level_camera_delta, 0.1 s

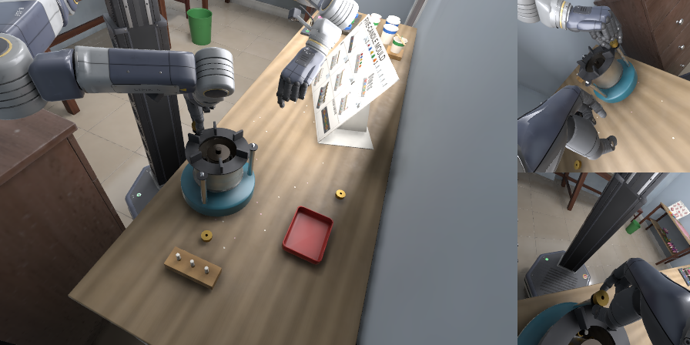R -107 480 534, 0 100 0, -39 0 92, 13, tips 15 28 124, 15 67 125, 7 45 63, -10 42 56, -22 42 51. L 125 457 636, 0 100 0, 66 0 75, 21, tips 15 -22 124, 15 -72 125, 6 -44 74, -10 -40 66, -21 -39 59. Base. Camera 649, 8 77 63, 100 -10 0

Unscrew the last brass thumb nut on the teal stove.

R500500500500518500503t501498500i500502500m500499501r500500500l501499500 L500500500500500500499t500500500i500500500m500500500r500500500l501500500 B500500500
